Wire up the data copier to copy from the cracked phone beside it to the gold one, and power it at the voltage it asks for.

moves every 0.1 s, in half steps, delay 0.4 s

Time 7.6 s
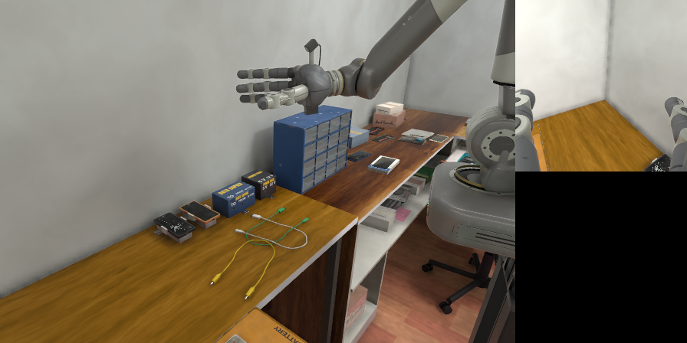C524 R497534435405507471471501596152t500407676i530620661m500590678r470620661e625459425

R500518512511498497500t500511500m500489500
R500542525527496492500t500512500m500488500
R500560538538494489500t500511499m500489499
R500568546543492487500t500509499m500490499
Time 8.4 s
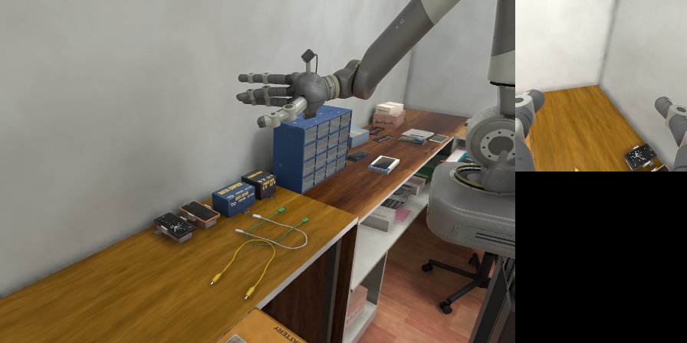C524 R497545441407519470467482593133t500420676i530624657m500576678r470624657e622460427

R500580550546478482500t500508500m500488500
R499582552545478484500t500508499m500488500
R500582550545474484500t500509500m500488498
R501580548544472483500t500509499m500488492
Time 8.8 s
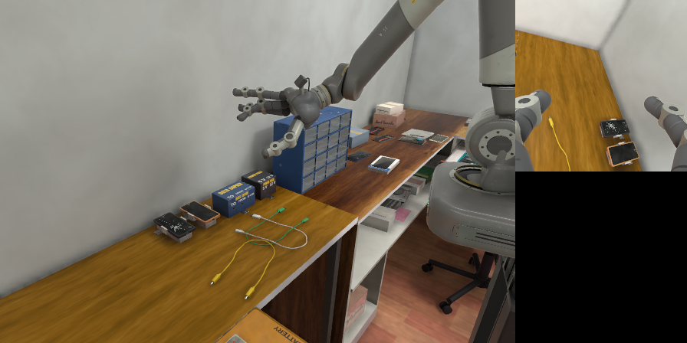C524 R497563452414541470452455575111t500428676i530624657m500562678r470624657e613461434

R500580550541470484500t500510500m500488487
R500580550539468483500t500510500m500488485
R500582550537466482500t500510500m500489489
R501580548536464481500t500509498m500489494
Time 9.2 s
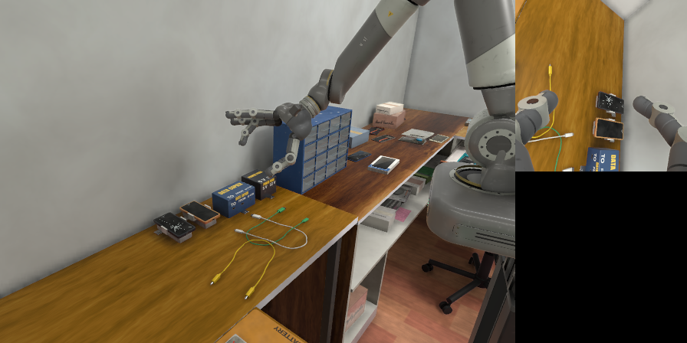C524 R498582463426561472434440545088t500437676i530624657m500548677r470624657e602465441

R499576547534460480500t500512491m500490498
R500572546534458480500t500512487m500495500
R499572543528460481500t500512484m500496500
R501572544524460481500t500511489
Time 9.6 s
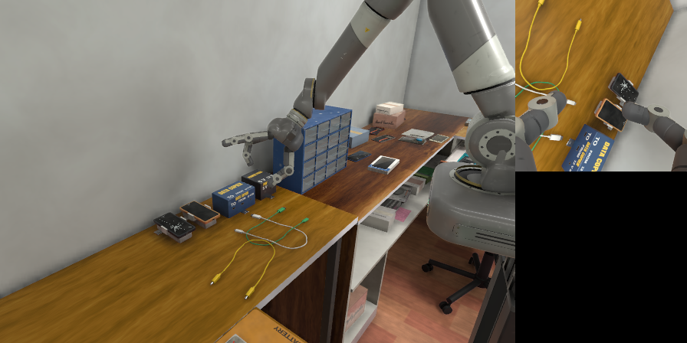C524 R498603476445580475418443503059t500448676i530624657m500531660r470624657e587474451

R500576546521462482500t500509494
R501580548518462483500t500507498e437564516
R501582548518460483500t500506500e436570513
R499582547518456480500t500506501
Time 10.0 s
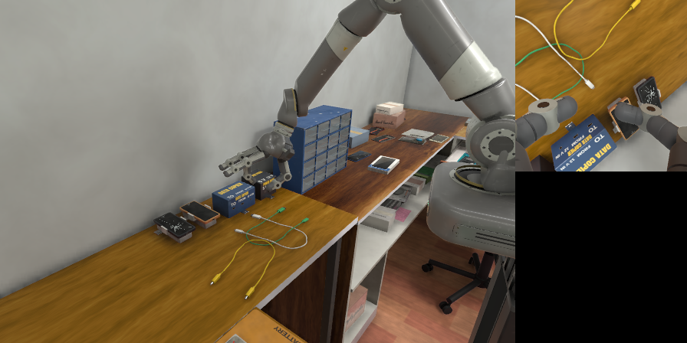C524 R499619486465591479416459464037t500464660i530624657m500524660r470624657e574484456

R500576546513458480500t500504500i500499501m500497499r500499501
R500566541511462481500t500501500i500501500m500499500r500501500
R501556535509466484500t500500499i500500501m500497499r500500501
R501548528507472488500t500501500m500501500
